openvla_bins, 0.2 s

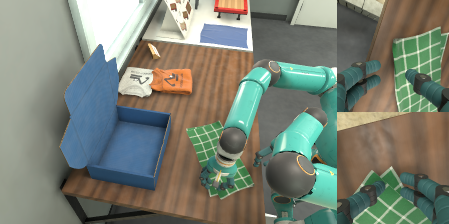R 153 245 834, -9 72 69, -93 -32 21, 20, tips 0 -19 146, 12 18 147, -12 18 147. L 332 185 873, -41 70 59, -90 -21 -38, 34, tips 0 26 145, 12 -25 147, -12 -25 147. Base. Camera 825, 1 -69 -72

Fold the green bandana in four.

125 120 129 128 113 110 46 128 127 128 128 128 128 128 129 128 126 129 124 126 140 131 71 128 128 128 128 128 128 128 128 128 128 128 128
